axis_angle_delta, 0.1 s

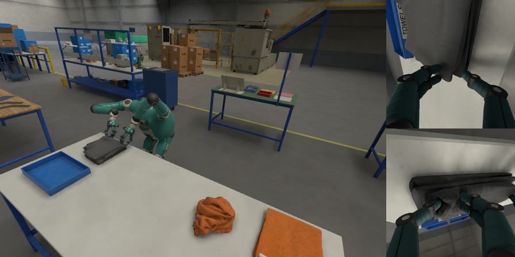R 473 -92 67, 60 30 -75, -18 96 23, 35, tips 0 -27 145, 12 25 147, -12 25 146. L 473 107 63, 66 -1 -75, -75 0 -66, 39, tips 0 31 146, 12 -25 147, -12 -25 147. Base. Camera 1357 1266 909, -78 -44 -45, -51 86 5

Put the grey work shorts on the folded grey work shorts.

right position: -0.7 -0.3 0.8; rotation: 0.00 1.00 0.00 3.5; gripper: 3.9; thumb: 0.0 -0.2 0.0; index: 0.0 0.2 0.0; middle: 0.0 0.2 0.0
left position: -0.8 0.2 0.6; rotation: 0.00 1.00 0.00 4.5; gripper: 4.1; thumb: 0.0 -0.1 0.0; index: 0.0 -0.3 0.0; middle: 0.0 -0.3 0.0
base: 0.0 0.0 0.0
